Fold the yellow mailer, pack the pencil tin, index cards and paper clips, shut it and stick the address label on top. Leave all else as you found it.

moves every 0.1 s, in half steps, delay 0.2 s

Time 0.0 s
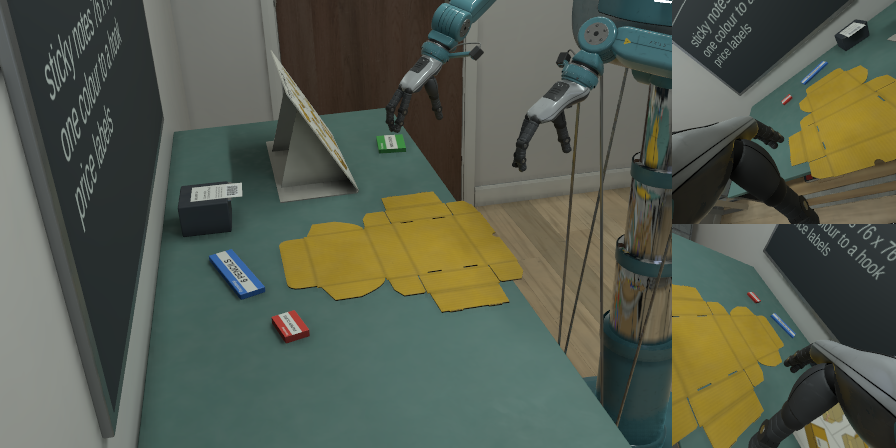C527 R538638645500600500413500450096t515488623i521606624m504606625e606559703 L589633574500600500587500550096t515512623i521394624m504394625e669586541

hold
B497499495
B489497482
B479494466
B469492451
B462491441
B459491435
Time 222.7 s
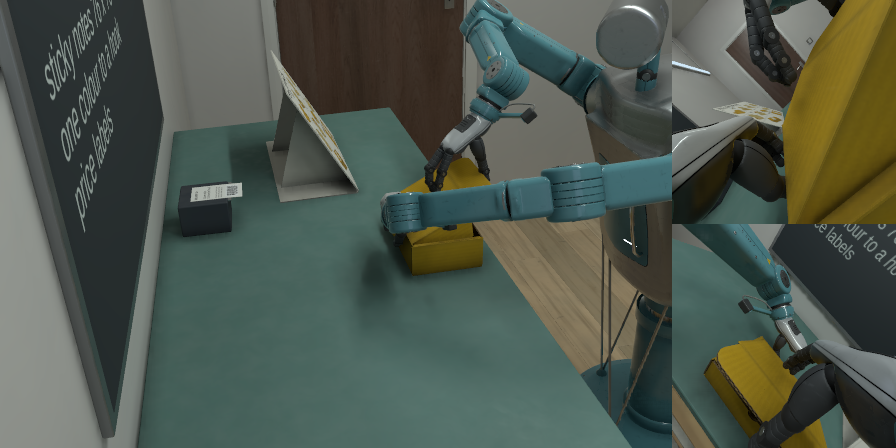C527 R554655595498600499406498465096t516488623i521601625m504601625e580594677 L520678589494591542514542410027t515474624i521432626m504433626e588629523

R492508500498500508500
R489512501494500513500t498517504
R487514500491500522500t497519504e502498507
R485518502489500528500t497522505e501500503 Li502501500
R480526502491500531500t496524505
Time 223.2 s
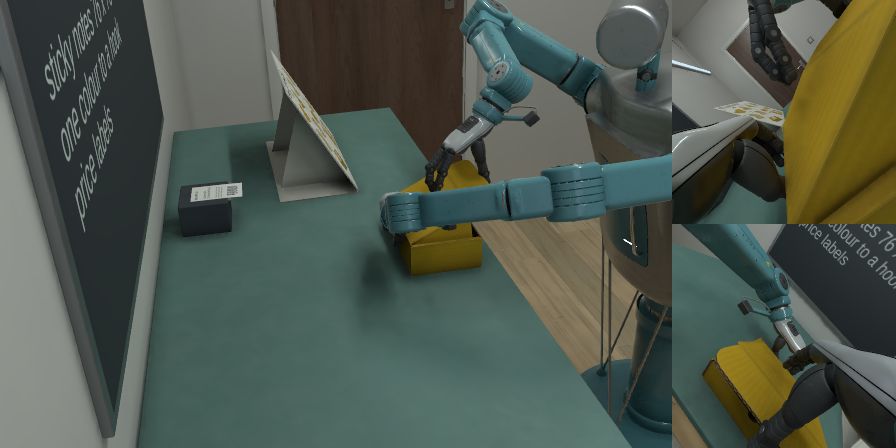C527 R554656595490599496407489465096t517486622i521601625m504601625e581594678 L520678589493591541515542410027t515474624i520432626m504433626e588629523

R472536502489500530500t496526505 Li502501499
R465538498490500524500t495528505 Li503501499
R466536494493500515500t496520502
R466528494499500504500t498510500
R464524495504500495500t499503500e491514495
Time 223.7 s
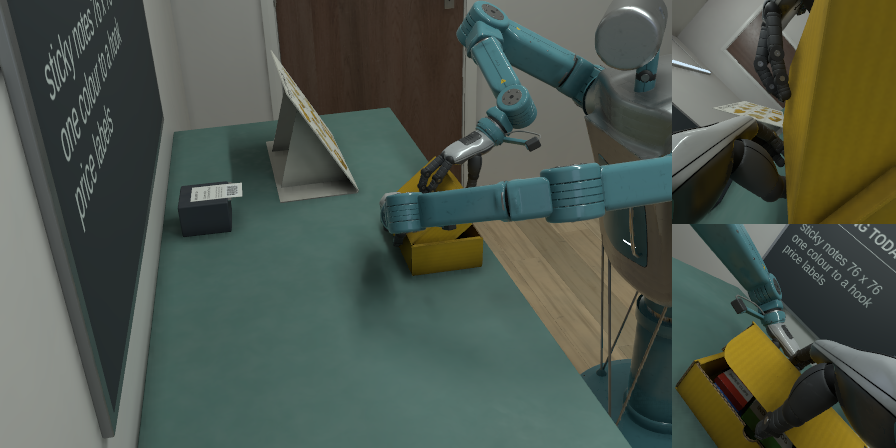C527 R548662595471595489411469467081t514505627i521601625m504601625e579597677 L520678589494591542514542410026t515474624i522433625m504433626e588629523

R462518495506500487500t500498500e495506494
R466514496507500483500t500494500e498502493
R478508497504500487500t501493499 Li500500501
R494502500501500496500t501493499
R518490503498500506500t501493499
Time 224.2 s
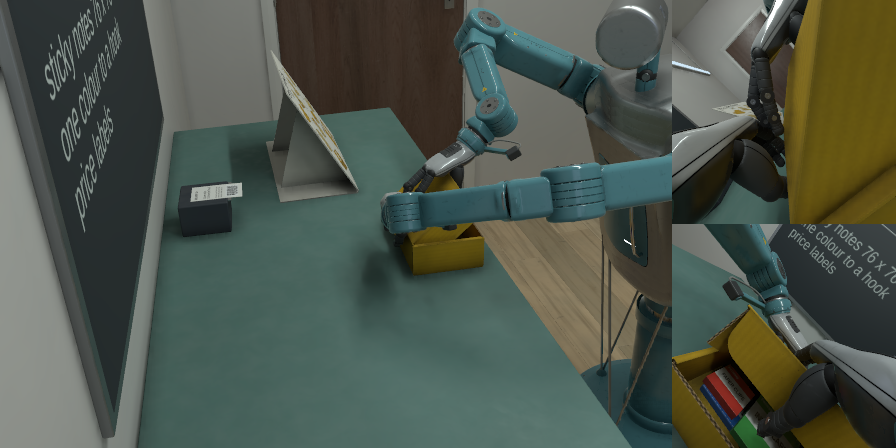C527 R540667593479597492409478466083t513502626i521601625m504599625e577601675 L520678589494591542514542410026t515474624i522433625m504433626e588629523

R539476508495500511500t501494499
R548460508500500500500t501496499 Li499500500
R540454506507500485500
R529462503510500476500t500499500
R518474501510500474500
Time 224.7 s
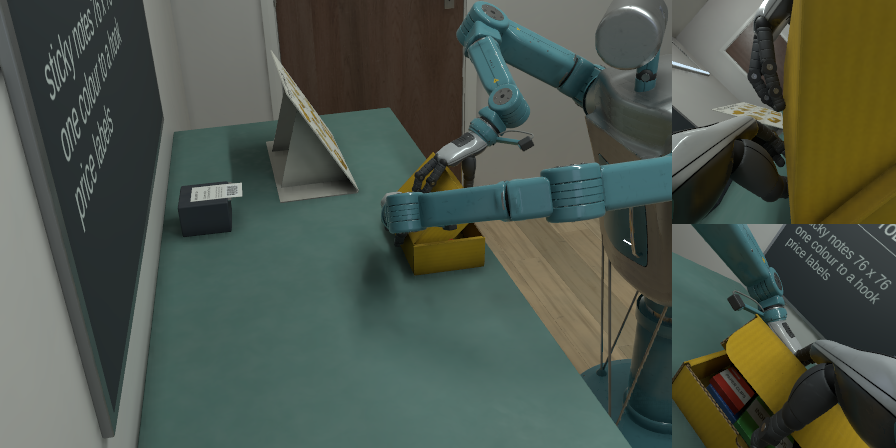C527 R548660595479597493409478466094t515493624i521601625m504601625e580596677 L521678589494591542513542410026t515474624i521433626m504433626e588629523

R515478500510500474500e509484497
R511480499510500474500
R501484498510500474500
R486490498511500472500i500498501
R480494496511500472500
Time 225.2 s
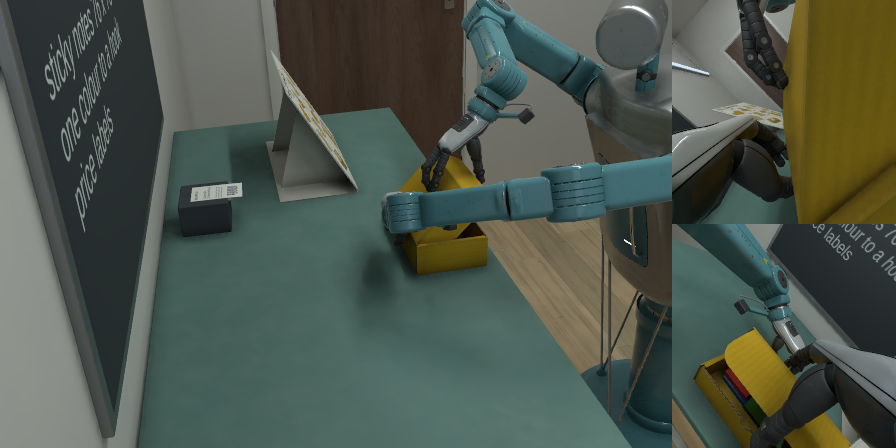C527 R553654595500600500406500465095t515492624i521602625m504601625e581593676 L521678589494591542513542410026t515474624i521433626m504433626e588629523

R478494495511500472500
R480494496511500472500
R480496496508500473500
R480502496506500481500t500501500
R482508497503500490500
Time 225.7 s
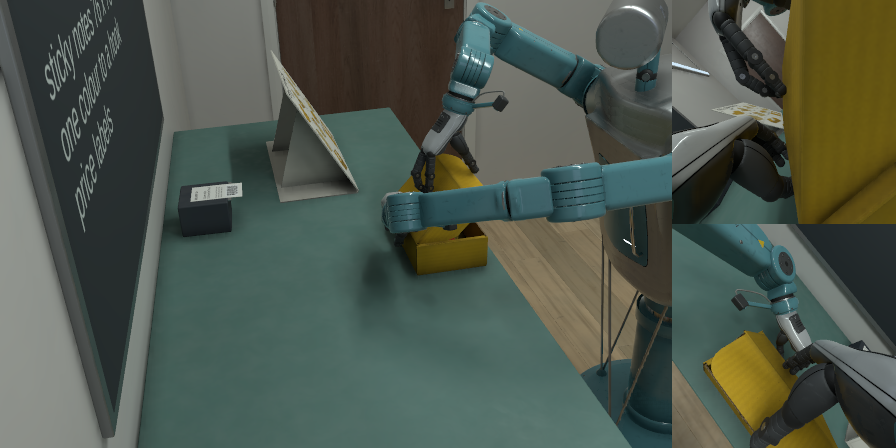C527 R549652595525596510410527466094t515492624i521601626m504601625e578597670 L521678589494591542513542410026t515474624i521433626m504433626e588629523

R490508497i500501500
hold
R497502501500500500500
hold
hold
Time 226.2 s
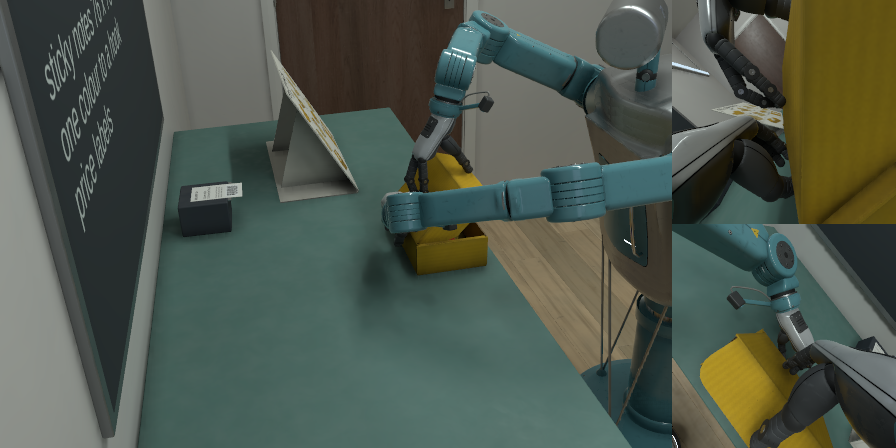C527 R546653594532594512412534467095t515491624i521600626m504601625e576600666 L521678589494591542513542410026t515474624i521433626m504433626e588629523

R500500500t500502501
R496498499503500497500i500498499m500494500
R492498500506498487500i500493499m500489500
R492506500504498495500t500501500i500493499m500488500
R499518502495498515500t500499500i500495499m500489500e504490520
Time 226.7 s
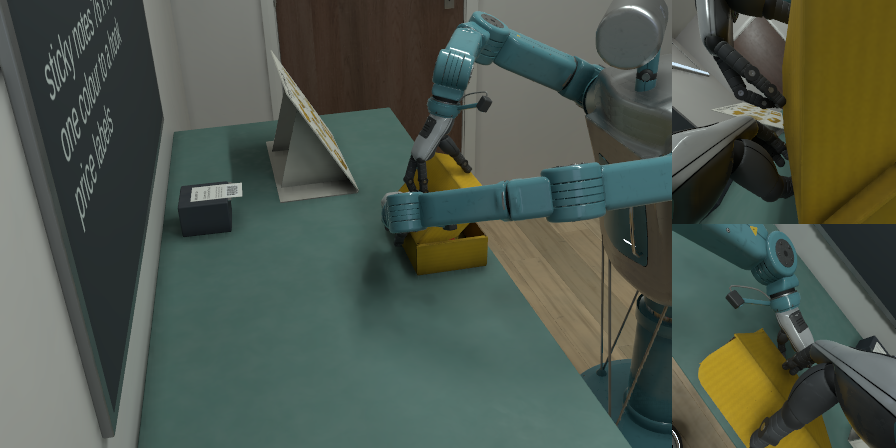C527 R546653594534593513413537467091t515492624i521598627m504598625e576600665 L521678589494591542513542410026t515474624i521433626m504433626e588629523

R509522505489500530500i500492499m500495500
R513520506486500531500i500496500m500496500
R511518504487500527500t499501500i500496500
R510516503490500526500t499506501i500498500
R510514503490500524500t499508502i500496500m500499500
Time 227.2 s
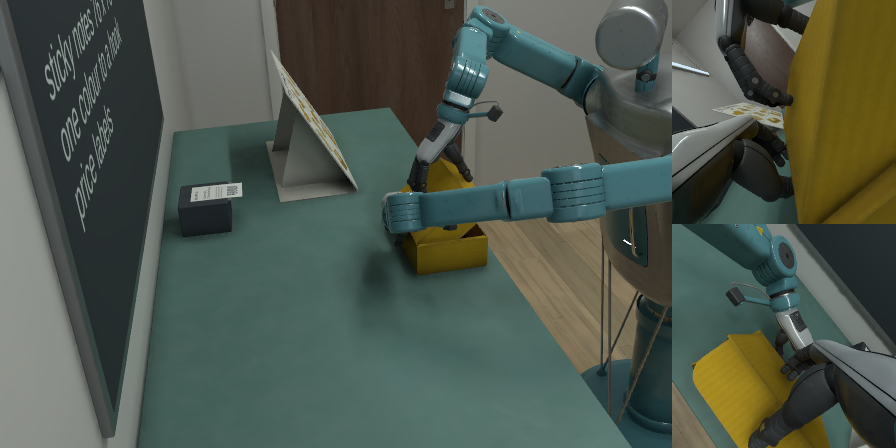C527 R546657595518598507408520465082t516490624i521588625m504586625e577599670 L521678589494591542513542410026t515474624i521433626m504433626e588629523

R507516504490500524500t499509502i500495500m500497500
R505516504490500524500t499508502m500497500
R505516504490500524500i500497500m500497500e507490511
R505514504490500524500t500506501m500498500
R503512503491500522500i500498500m500498500
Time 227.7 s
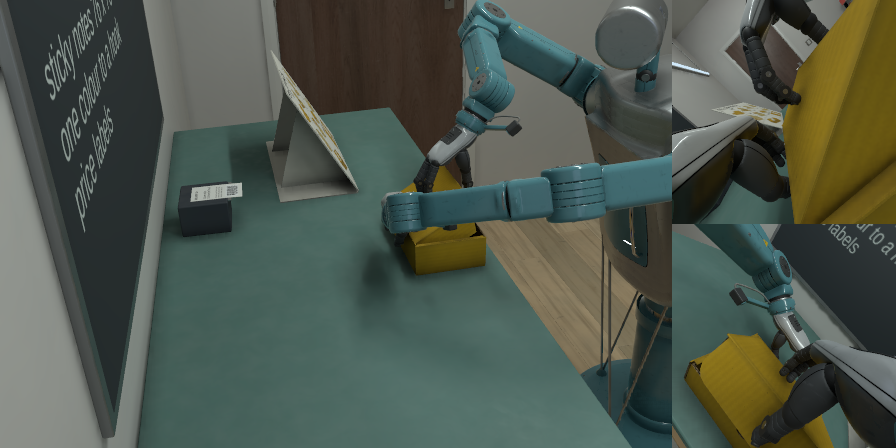C527 R547661595496600499407496464072t515496625i521583625m504583625e579596676 L521678589494591542513542410026t515474624i521433626m504433626e588629523

R501516503494500519500
R503524503496500513500t500504500i500498500m500498500
R508528502496500513500t500504500
R511530504495500515500
R511532504496500511500
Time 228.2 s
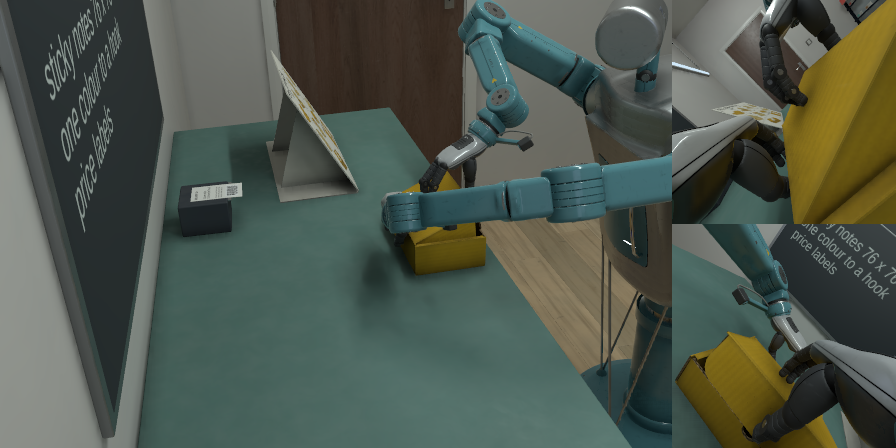C527 R548664596477597492409476465068t516498625i521582625m504582625e579597677 L521678589494591542513542410026t515474624i521433626m504433626e588629523

R508528502499498504500
Li501499499
hold
hold
R498514499505500491500
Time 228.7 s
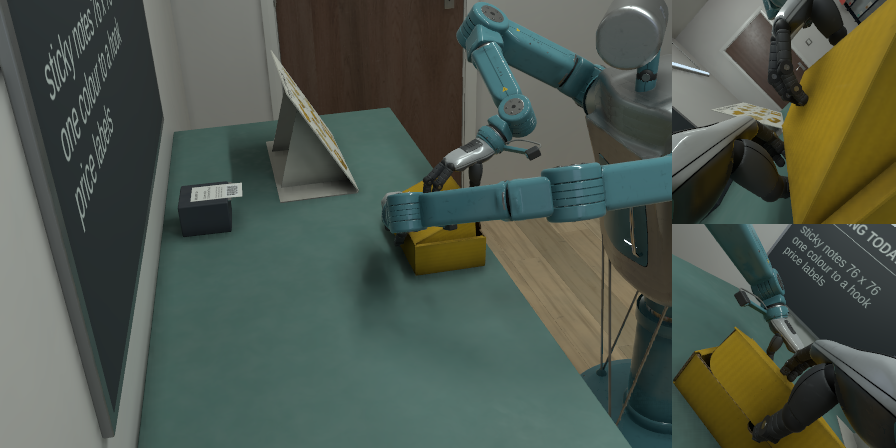C527 R549666596469594488412467466072t516499625i520585625m503586625e578598676 L521678589494591542513542410026t515474624i521433625m504433626e588629523

R496504499505500489500
R492498498504500487500e506490502 Li500499501
R492492500504498489500e508488502
R488494498505498489500t499505501m500497500 Li500499501
R484496497505500491500
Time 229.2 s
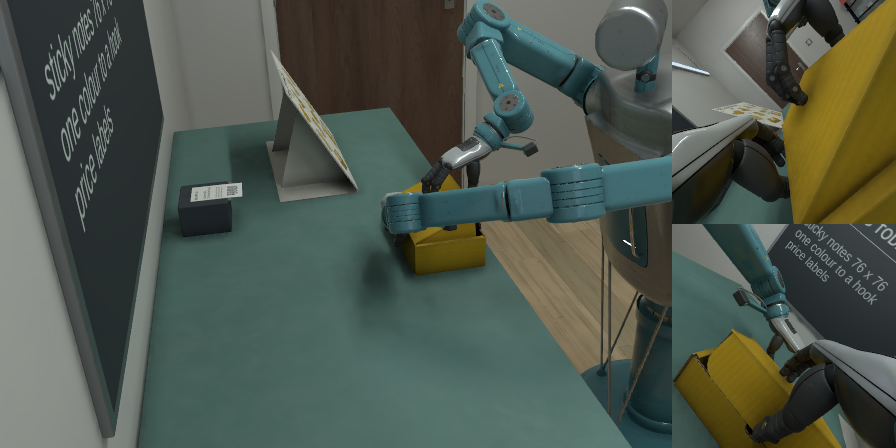C527 R548665596474596490410472466069t516498625i520583625m504583625e579597677 L521678589494591542513542410026t515474624i521433625m504433626e588629523

R488500498502500492500t499507501
R494502498501500496500
Rm500498500
R498502499t499506500
hold
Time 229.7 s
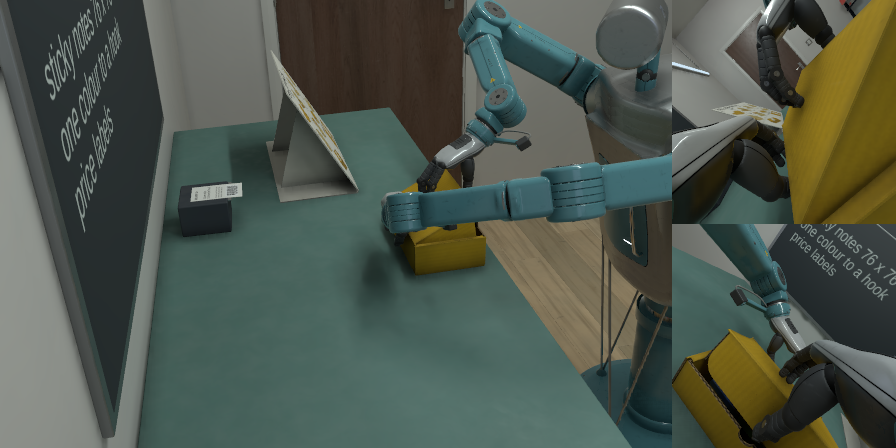C527 R547664595479598492409478465066t516499625i521581625m504581625e579596677 L521678589494591542513542410026t515474624i521432626m504433626e588629523

hold
R498510493
R498516487
R502524488500500500500 Li499500500
R506524494499500502500
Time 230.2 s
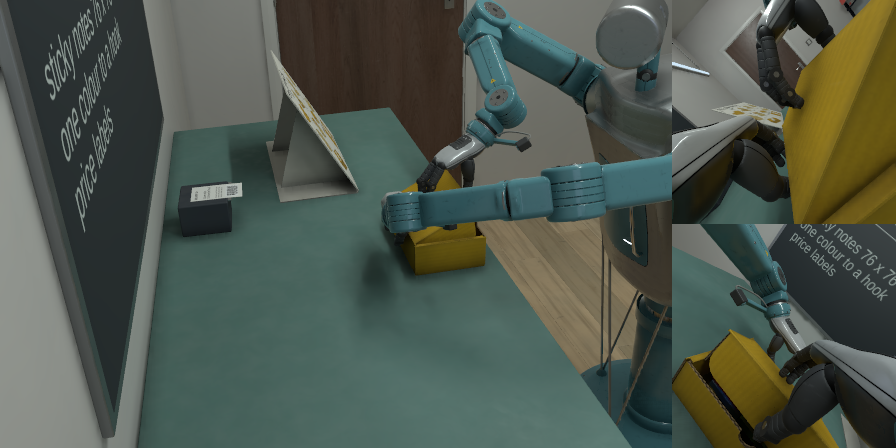C527 R546664595479597492409477465066t515499625i520581625m503580625e579596676 L521678589494591542513542410026t515474624i521432626m504433626e588629523

R505520497
Li501500500
R501510498501498498500t500504501i501498500m501498500
hold
hold
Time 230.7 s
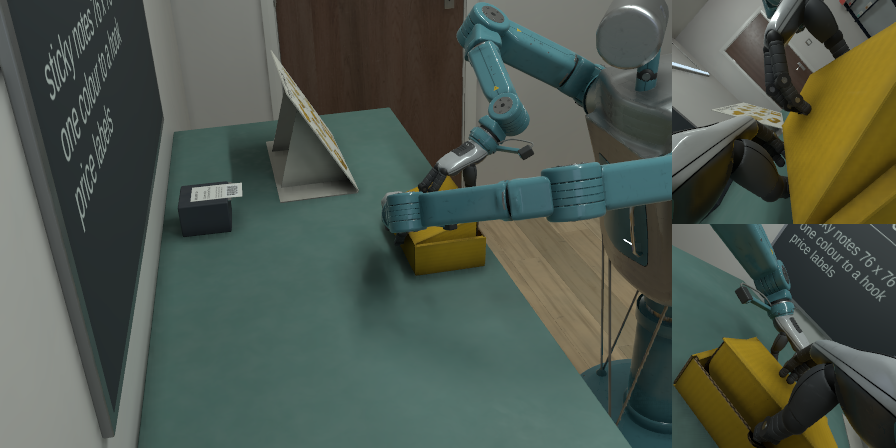C527 R547667594476597491410475465066t515499625i520581625m503581625e578598674 L521678589494591542513542410026t515474624i521433626m504433626e588629523

hold
hold
R500508508502500494500
R501508517
R499508525504500493500 Li500500499
R497510529504500493500e506494521
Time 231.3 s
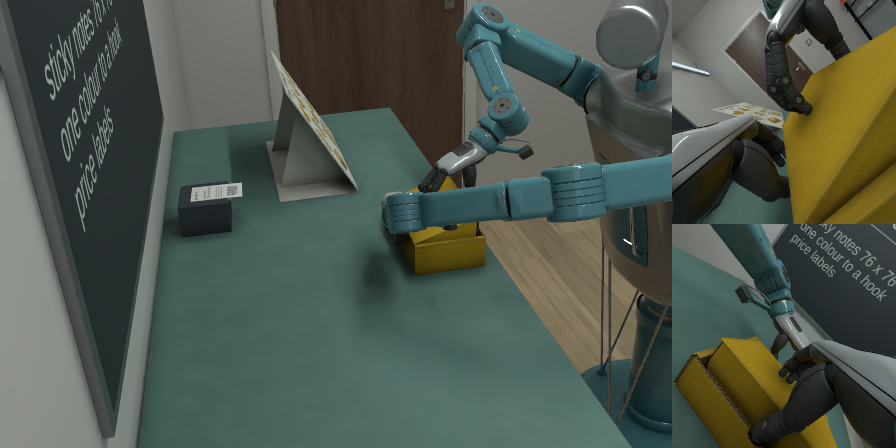C527 R547667595477597491410476465068t516499625i522581625m504582625e578598676 L521678589494591542513542410026t515474624i521432626m504433626e588629523

R497510529502500492500e505498525
R498510527503500490500t499507501m500496500
R499512518508500480500t499508501i499496500
R500514508513500473500t499509501i499495500m500495500 Li500500501
R502516501513500471500t499510501i499494500
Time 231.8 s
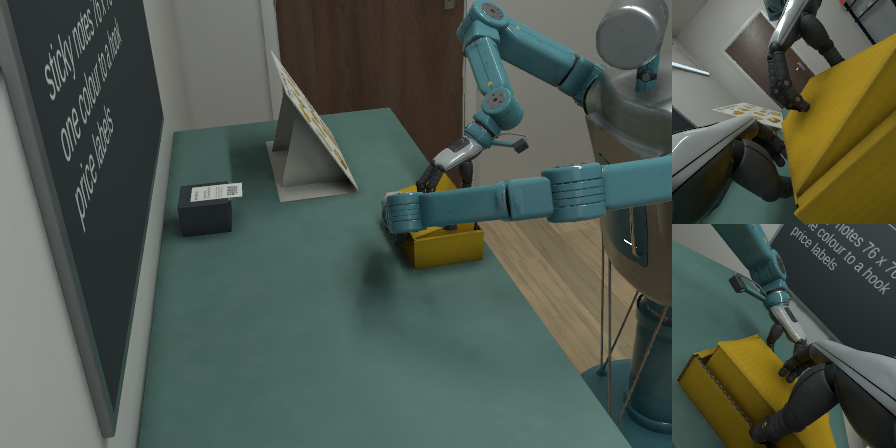C527 R547667601482598493409481464068t516499625i522582625m504582625e579597681 L521678589494591542513542410026t515474624i521433625m504433626e588629523

R504518501511500472500t499511500m500494499
R503516503508500481500t499512500i500492499
Rt500506500i500495499m500497500
R502506501t500500499i500507500m500508501
Ri500510500
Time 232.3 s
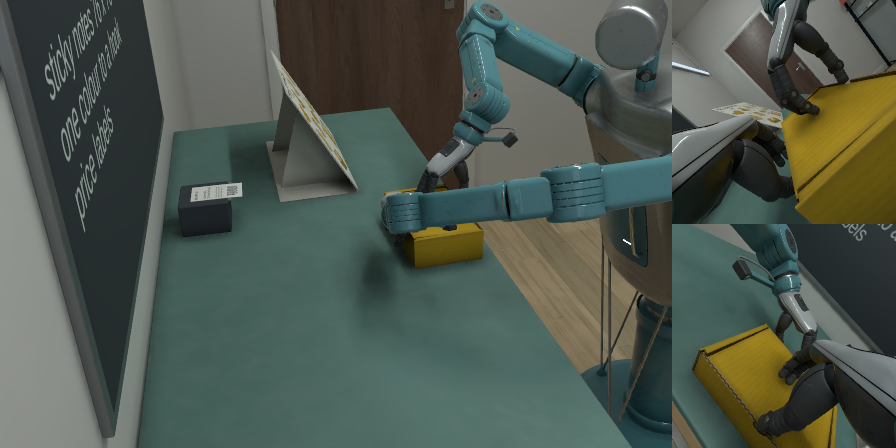C527 R548669601500600500407500463053t515509625i521578625m504577624e579598680 L521678589494591542513542410026t515474624i521432626m504433626e588629523

Ri500511500
Ri501510500m500506500
hold
R498500499500500500500m500506501
hold
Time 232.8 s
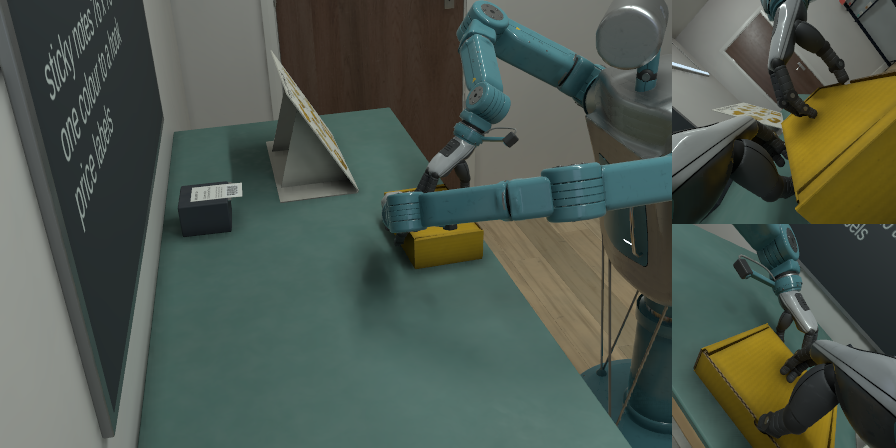C527 R548669601500600500407501463062t515508625i521587625m504584625e579598680 L521678589494591542513542410026t515474624i521433626m504433626e588629523

Ri500501500
Ri499496501
R500502500i499495500m500501500
R500504500
R502506501501500496500
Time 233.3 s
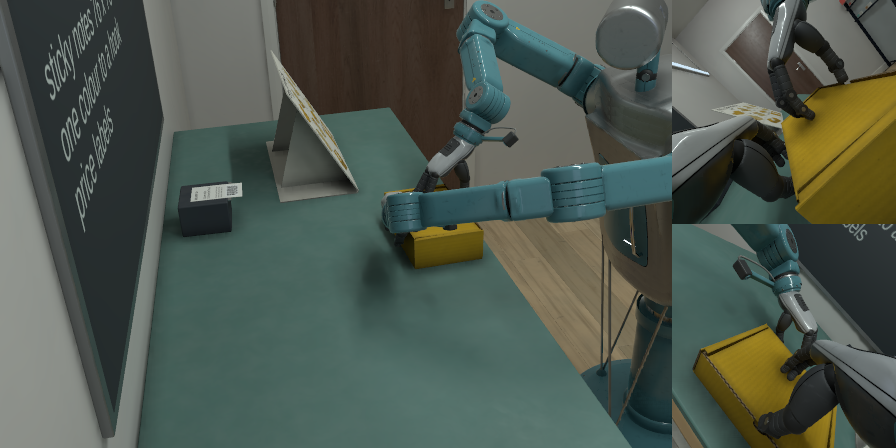C527 R548669601500600500407500463064t515508625i521588626m504587625e579598680 L521678589494591542513542410026t515474624i521433626m504433626e588629523

R502508501m500500501
R502510501
Rm500499501
Rm500498501
hold
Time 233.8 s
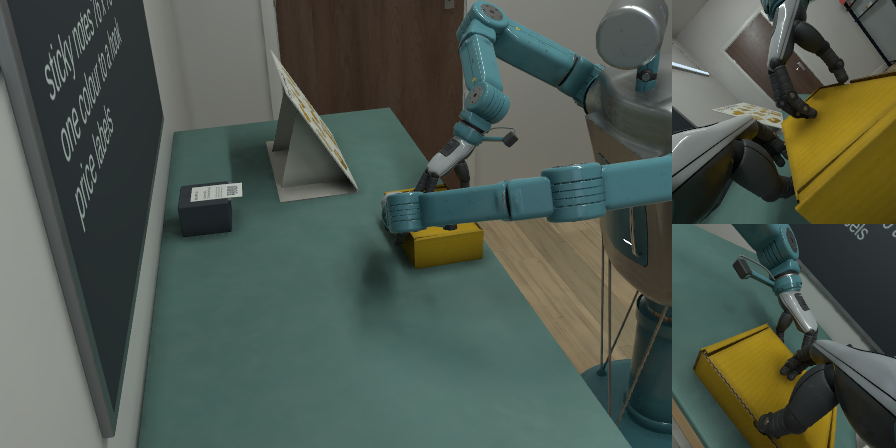C527 R548669601501600500407501463063t515508625i521585625m504588625e579598680 L521678589494591542513542410026t515474624i521433626m504433626e588629523

R502508501i500498500m500499501 Lt500501500m500499500
R502496501t500506500i500493500m500493500 L494484494t500503500i500498500m500497500
R503478503t500511500i500488500m500488500 L486462483
R503458518t500511500i500488500m500488500 L490436470i500498500
R506446542t500511500i500495500m500489500 L501418456499500502500
R510456570500498500500t500503500i500495500m500495500e531484575 L506428447503494503500
